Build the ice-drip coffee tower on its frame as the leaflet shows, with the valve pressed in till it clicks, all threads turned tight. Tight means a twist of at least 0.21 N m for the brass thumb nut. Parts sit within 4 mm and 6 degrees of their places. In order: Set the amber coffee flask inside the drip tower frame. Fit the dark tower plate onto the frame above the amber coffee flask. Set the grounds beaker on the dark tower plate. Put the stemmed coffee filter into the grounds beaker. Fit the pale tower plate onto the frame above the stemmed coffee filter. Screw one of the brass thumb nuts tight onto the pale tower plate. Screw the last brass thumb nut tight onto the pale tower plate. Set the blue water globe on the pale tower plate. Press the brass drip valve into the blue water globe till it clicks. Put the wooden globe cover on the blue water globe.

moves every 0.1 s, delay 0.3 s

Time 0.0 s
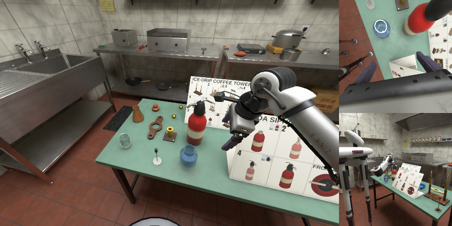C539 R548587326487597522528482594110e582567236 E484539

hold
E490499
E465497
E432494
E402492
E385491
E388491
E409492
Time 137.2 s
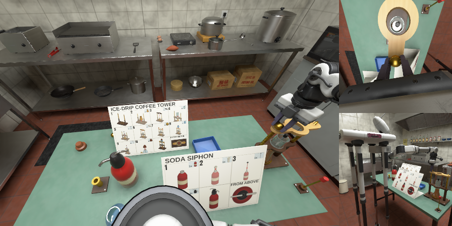C546 R607601327499600500531500405028e580545241 E493546

R501500500500555500500
R501500500500555500500e498495500
R501500500500555500500e501503499
R501500500500553500510
R501500500500539500500
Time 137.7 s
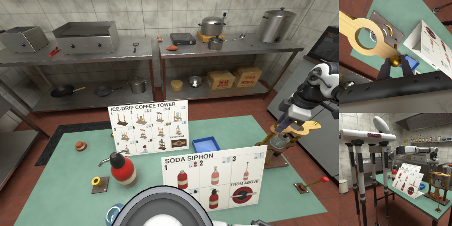C546 R607601327499600500437500422028e580545241 E493546

R501500500500522500500
R501500500500510500500
hold
hold
hold
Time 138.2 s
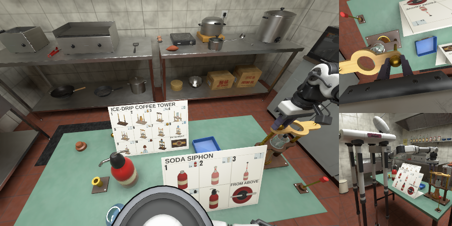C546 R607602327499600500401499488028e580544242 E493546

hold
hold
R500500500500477500500
R499500500500454500500
R500500500500445499500e505515498
R500500499500444499500
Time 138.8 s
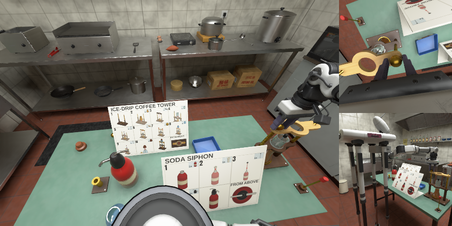C546 R607602327499600500401499488038e579544242 E493546

R500500500500444500500
R500500500499444500500
R500500500500444500500
R500500500500444500500
R500501500500444500500
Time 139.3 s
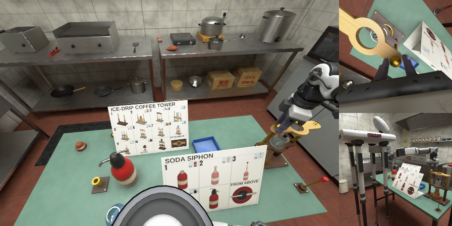C546 R607601327500600500456500410038e581550241 E493546

R499500501500444500500
R500500500500444500500
R500500500500444499500
R500501500500444500500
R500500500500444500500
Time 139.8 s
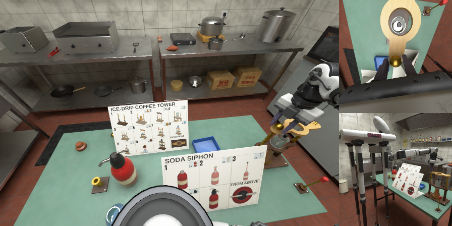C546 R607601327499600500554501416038e583554241 E493546

R500500500500444500500
R500500500500444500500
R500500500500444500500
R500500500500444500500
R499500500500444499500
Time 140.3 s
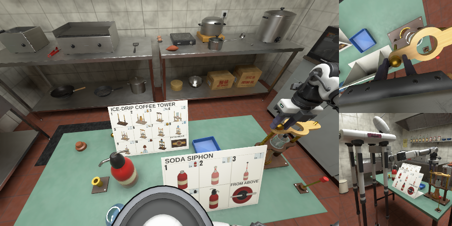C546 R607601327499600500600501502038e583558241 E493546

R500500500500444499500e499495499
R500500500500444500500
R500500500499444500500
R500501500499444500500
R500500501500444500500
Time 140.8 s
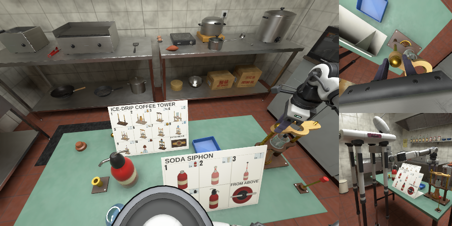C546 R607601327500600500551499586038e584559241 E493546

R500500500500444500500
R500500500500444500500
R500500500500444500500
R500500500500448500500
R500500500500466500500
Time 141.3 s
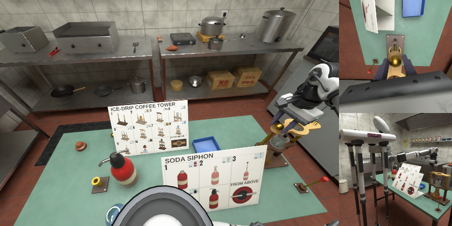C546 R607601327500600500454500589038e584561242 E493546

hold
hold
hold
R500500500499500500462
hold
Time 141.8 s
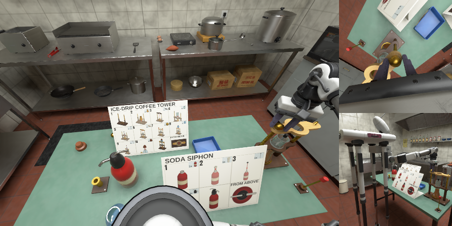C546 R607601327500600501411499546038e584563242 E493546

R500500500500500500500
hold
hold
hold
R499500500500512500500
R499500500500532500500
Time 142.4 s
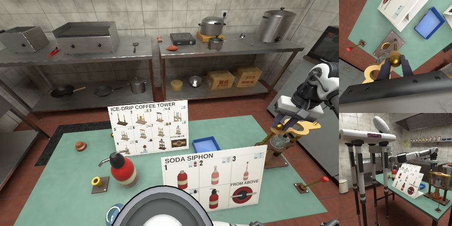C546 R608601327500600500411500546028e584562243 E493546

R500500500500546500500e497483497
R500500500500551500500
R500500500500553500500
R499500500500553500500e498491499
R499500500501552500500
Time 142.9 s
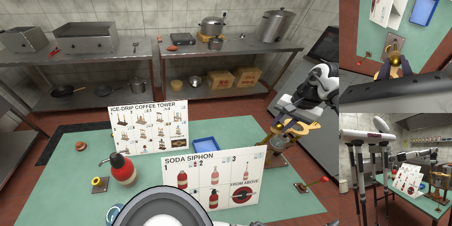C546 R608602327500600500443500582028e584560242 E493546

R499500500500552500500
R499500500500552500500
R499500501501552500500
R500500501501552500500
R500500501500552500500
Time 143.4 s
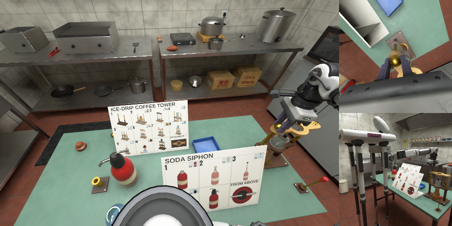C546 R608602327500600500525500597028e583554241 E493546

R500500501500552500500e499497500
R500500501500552500500
R500500501500548499500
R500499501500540499500
R500499501501534499500
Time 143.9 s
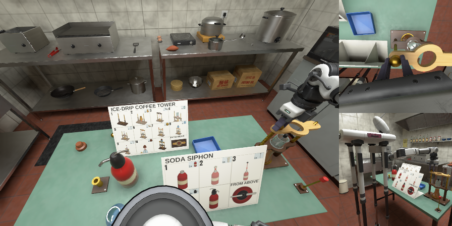C546 R607602327499600500596501528028e582551241 E493546

R501499501501532499500
R501499501500532500500
R501499501500532500500
R501499501500532500500
R501499500500533499500
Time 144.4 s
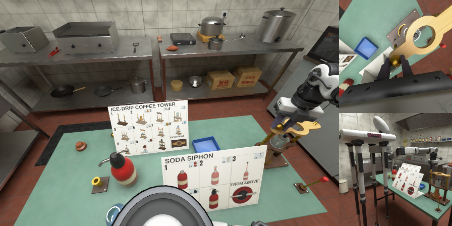C546 R607602327499600500592501461028e581548241 E493546

R500499500500526499500
R500499500500514500500
hold
hold
R500500500500501500514
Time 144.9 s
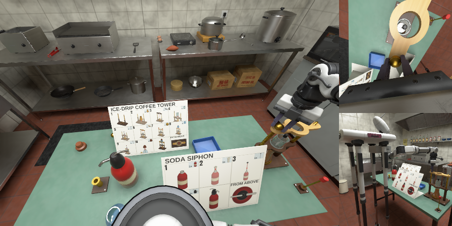C546 R607602327500600500562500422029e580545241 E493546

hold
hold
hold
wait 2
R500498500
R500490500
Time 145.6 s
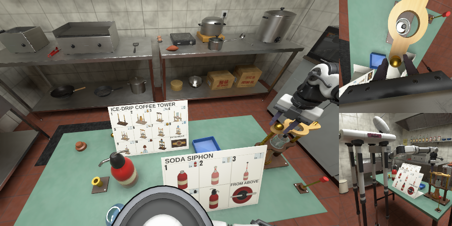C546 R607602327500600500561500421043e580545242 E493546

R499482500500499500520e499498500
R497478500e499498500
R493479501500498500500e497493500
R481483504500494500500e498495501
R467489507499489501500e502505502
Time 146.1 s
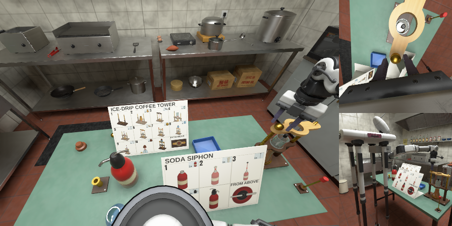C546 R607597327500600500561500421043e579544242 E493546

R453495509499485501500e503507503
R443499511498481501500
R436500512498479501500
R434500513498479501500
R434500513498479502500
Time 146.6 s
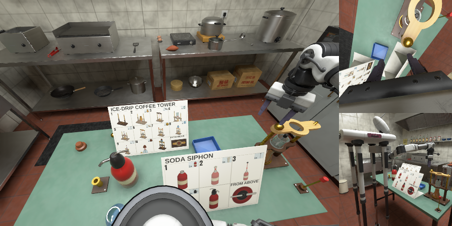C546 R591590330499600499574500433063e579544242 E493546

R434500513499479502500
R434500512499479502500
R435500512498479501500
R435500513498479501500
R434500513498479501500
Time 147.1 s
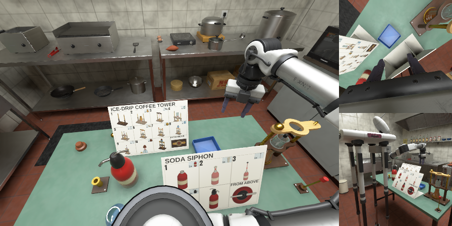C546 R557590337499600496594500466063e578542251 E493546

R434500512498479501500
R435500512498479500500
R436500512499479500500
R435500512499478500500
R435500512499478500500
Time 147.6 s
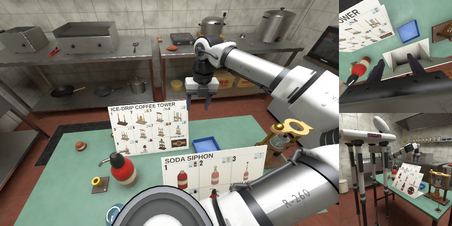C546 R523590343501600492600500504063e573539272 E493546

R435500513499479500500
R435500513499479499500
R436499513499479499500
R436499512499479499500
R436500512499479499500
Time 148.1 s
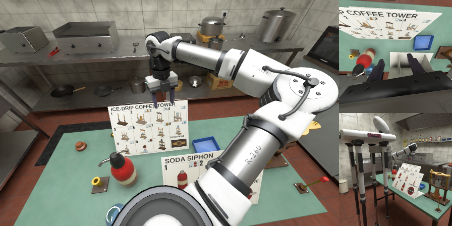C546 R489590350505599490591499542063e558538297 E493546

R435500513499479499500
R435500513499479499500
R435500513500479499500
R436500513500479499500
R436502513499478499500
